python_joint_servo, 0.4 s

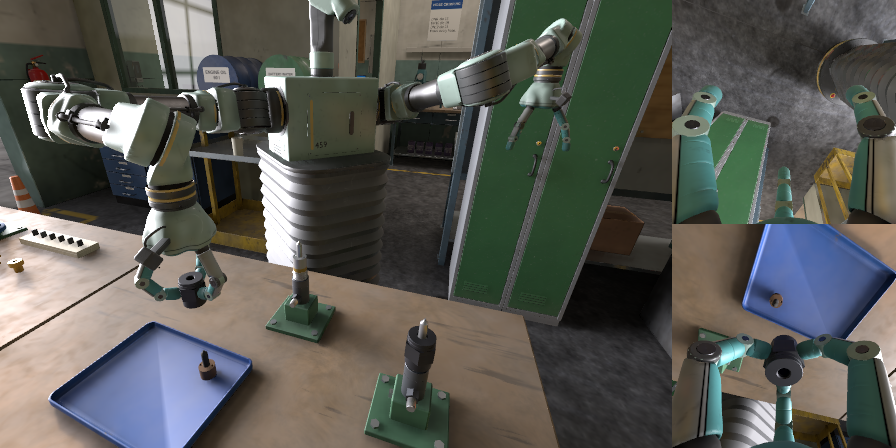R joints 104 72 -105 107 -120 105 -33, 432 -426 138, 1 0 -100, -83 -56 0, 30, tips 0 -23 132, 20 12 132, -21 11 132. L joints 102 -9 72 107 24 133 119, 374 451 290, 0 0 -100, 0 -100 0, 142, tips 0 82 147, 71 -41 147, -71 -41 147. Torso joints 378. Base. Camera 893 -427 450, -79 44 -43, 48 88 1
right.servo_j([1.809, 1.255, -1.825, 1.862, -2.097, 1.837, -0.575])
right.gripper.move(0.030)
right.move_thumb(0.000, -0.023, 0.132)
right.move_index(0.020, 0.012, 0.132)
right.move_middle(-0.021, 0.011, 0.132)
left.servo_j([1.780, -0.162, 1.260, 1.866, 0.416, 2.314, 2.086])
left.gripper.move(0.142)
left.move_thumb(0.000, 0.082, 0.147)
left.move_index(0.071, -0.041, 0.147)
left.move_middle(-0.071, -0.041, 0.147)
torso.move(0.378)
base.move(0.000, 0.000, 0.000)

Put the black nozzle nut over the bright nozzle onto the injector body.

right.servo_j([2.021, 1.048, -1.854, 2.012, -1.953, 1.917, -1.366])
right.gripper.move(0.016)
right.move_thumb(0.000, -0.015, 0.128)
right.move_index(0.007, 0.004, 0.124)
right.move_middle(-0.009, 0.005, 0.125)
left.servo_j([1.782, -0.162, 1.260, 1.866, 0.415, 2.314, 2.085])
